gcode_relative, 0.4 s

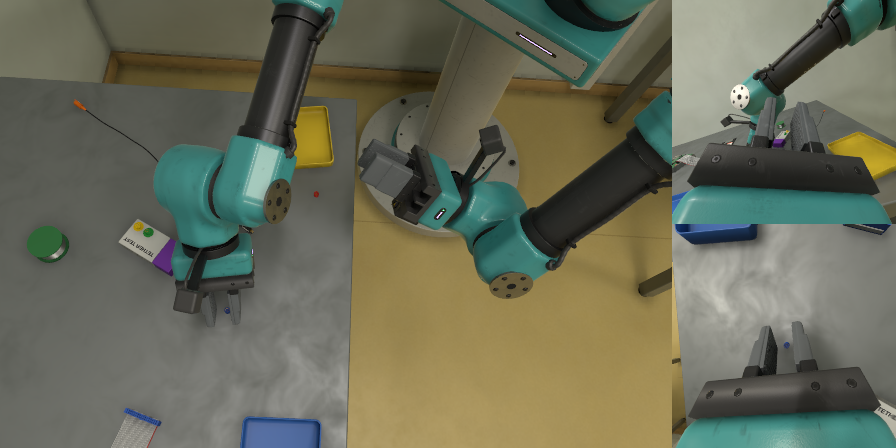R 900 52 837, 41 44 -80, 72 -69 -1, 22. L 668 107 989, 41 -81 41, -67 -58 -47, 22. Camera 962 254 1533, -34 -22 -91, -64 77 5

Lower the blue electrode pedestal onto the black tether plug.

T1 G91 G1 X-0.8 Y-0.1 Z-5.2
